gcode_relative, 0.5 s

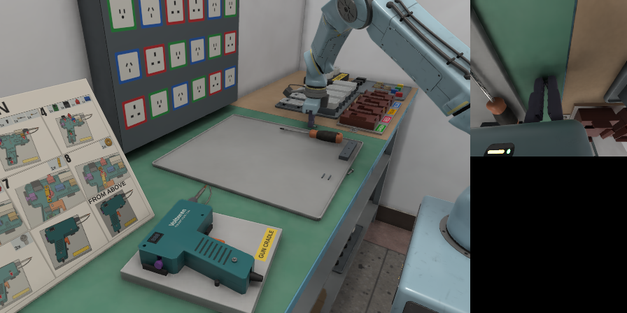R 542 -315 14, 0 0 -100, 20 -98 0, 7. Base. Camera 200 674 414, 48 -75 -46, -84 -55 1

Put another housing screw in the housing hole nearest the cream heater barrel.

G91 G1 X-3.5 Y27.1 Z56.9 A0.0 B0.0 C0.0 S4.7
